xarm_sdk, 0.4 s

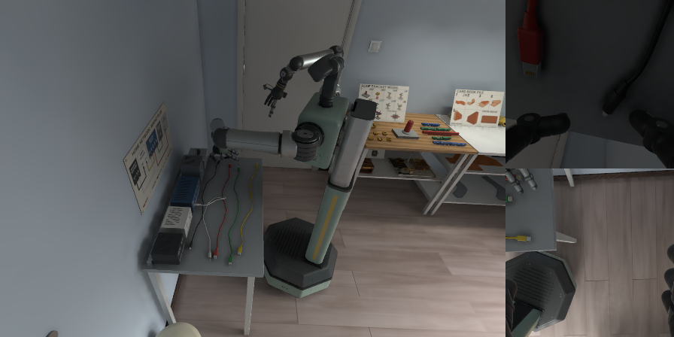R 412 -277 309, 30 13 -95, 43 -91 0, 126, tips 0 -75 145, 23 74 147, 0 74 147, -23 74 147. L 610 -5 26, 9 -28 -95, 86 51 -8, 49, tips 0 44 143, 23 -100 131, 0 -23 131, -23 -103 129. Base. Camera -70 1124 1016, 29 -72 -63, -91 -41 5
right.set_servo_cartesian([411.5, -276.7, 309.3, 179.7, -19.0, 25.2])
right.set_gripper_position(850)
right.move_thumb(0.0, -75.3, 145.1)
right.move_index(23.0, 73.6, 146.7)
right.move_middle(0.0, 73.6, 146.7)
right.move_ring(-23.0, 73.6, 146.7)
left.set_servo_cartesian([610.0, -4.6, 26.1, -175.5, 16.7, 122.1])
left.set_gripper_position(331)
left.move_thumb(0.0, 43.8, 143.1)
left.move_index(23.0, -100.1, 131.5)
left.move_middle(0.0, -23.0, 130.6)
left.move_ring(-23.0, -102.6, 129.2)
base.move(0.0, 0.0, 0.0)

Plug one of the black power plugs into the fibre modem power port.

right.set_servo_cartesian([411.5, -276.4, 309.4, 179.7, -19.0, 25.3])
left.set_servo_cartesian([613.7, 1.2, 23.2, -175.1, 10.0, 110.8])
left.set_gripper_position(372)
left.move_thumb(0.0, 51.0, 144.8)
left.move_index(23.0, -103.1, 129.5)
left.move_middle(0.0, -20.3, 131.0)
left.move_ring(-23.0, -102.6, 128.2)
base.move(0.1, 0.0, 0.0)
